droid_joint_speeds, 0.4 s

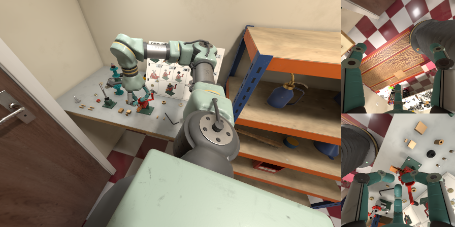R joints 104 82 -95 116 -126 120 -102, 367 -455 103, 0 0 -100, 10 -100 0, 18, tips 0 -17 132, 15 8 133, -15 9 132. L joints -9 118 28 122 -92 107 -83, 326 355 243, 0 0 -100, 0 -100 0, 142, tips 0 82 147, 71 -41 147, -71 -41 147. Torso joints 316. Base. Head -68 46. Camera 53 -90 502, 26 -64 -73, -93 -37 0

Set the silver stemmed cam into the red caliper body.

[0.00, 0.00, 0.01, 0.00, -0.01, 0.02, -0.01, 0.87, 0.000, 0.000, 0.000, 0.000, 0.000, 0.000, 0.000, 0.000, 0.000, 0.00, 0.00, 0.00, 0.00, 0.00, 0.00, 0.00, 0.00, 0.000, 0.000, 0.000, 0.000, 0.000, 0.000, 0.000, 0.000, 0.000, 0.000, 0.000, 0.000, 0.000, 0.00, 0.00]
